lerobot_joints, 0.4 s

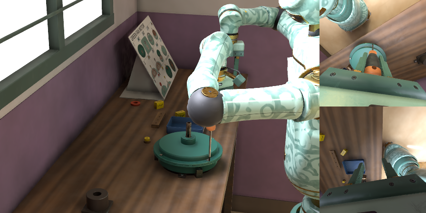R joints 117 75 -91 132 -119 120 -83, 380 -310 192, 0 0 -100, -99 -17 0, 52. L joints 102 35 -74 128 147 -130 -83, 382 122 197, 1 2 -100, 69 73 2, 32. Torso joints 233. Base. Camera 243 1558 801, 19 -91 -37, -98 -21 1
{"right_j1.pos": 117.4, "right_j2.pos": 75.1, "right_j3.pos": -91.1, "right_j4.pos": 132.0, "right_j5.pos": -119.2, "right_j6.pos": 119.9, "right_j7.pos": -82.9, "right_grip.pos": 48, "left_j1.pos": 102.3, "left_j2.pos": 35.4, "left_j3.pos": -73.9, "left_j4.pos": 127.8, "left_j5.pos": 146.6, "left_j6.pos": -130.5, "left_j7.pos": -82.7, "left_grip.pos": 29, "t1.pos": 233.2, "forward.pos": 0.0, "left.pos": 0.0, "turn_left.pos": 0.0}

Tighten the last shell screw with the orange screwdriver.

{"right_j1.pos": 117.4, "right_j2.pos": 75.0, "right_j3.pos": -91.1, "right_j4.pos": 131.9, "right_j5.pos": -119.2, "right_j6.pos": 119.9, "right_j7.pos": -82.9, "right_grip.pos": 48, "left_j1.pos": 98.5, "left_j2.pos": 35.0, "left_j3.pos": -70.7, "left_j4.pos": 127.5, "left_j5.pos": 146.8, "left_j6.pos": -134.3, "left_j7.pos": -104.7, "left_grip.pos": 21, "t1.pos": 233.0, "forward.pos": -0.2, "left.pos": -0.1, "turn_left.pos": 0.0}
